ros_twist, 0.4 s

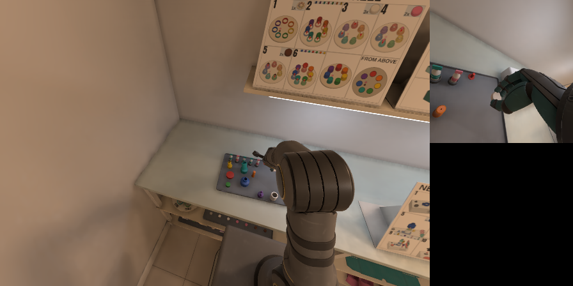R 482 32 97, 1 1 -100, 82 -58 0, 15, tips 13 24 104, 20 52 105, 5 52 105. Base. Head 17 49. Camera 14 182 734, 63 19 -75, 29 -96 0

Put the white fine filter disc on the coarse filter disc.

twist: {linear: {x: 0.044, y: -0.199, z: 0.062}, angular: {x: 0.00, y: 0.02, z: -0.16}}
gripper: {position: 0.000}
thumb: {thumb_x: 0.000, thumb_y: 0.000, thumb_z: 0.000}
index: {index_x: 0.000, index_y: 0.000, index_z: 0.000}
middle: {middle_x: 0.000, middle_y: 0.000, middle_z: 0.000}
cmd_vel: {linear: {x: 0.000, y: 0.000}, angular: {z: 0.000}}
head: {pan: 0.00, tilt: 0.00}
